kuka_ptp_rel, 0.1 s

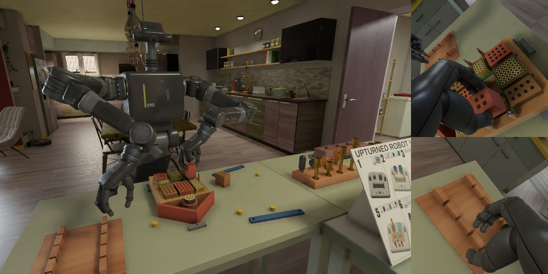R joints 98 30 -124 85 -109 86 -45, 528 -282 102, -1 -1 -100, 24 -97 0, 35, tips 15 22 124, 24 72 125, 7 72 125, -10 40 66, -21 39 60. L joints 63 35 -75 106 87 -63 -33, 377 20 116, 1 0 -100, 10 99 0, 29, tips 15 -23 124, 24 -68 125, 6 -68 125, -10 -43 56, -22 -42 51. Torso joints 356. Base. Camera 1147 -336 462, -84 47 -26, 49 87 -1

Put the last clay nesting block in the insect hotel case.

R: GRIP(35.4)
L: PTP_REL {A1 -0.06, A2 -0.02, A3 -0.02, A4 -0.12, A5 -0.01, A6 0.04, A7 -0.12}
L: GRIP(14.3)
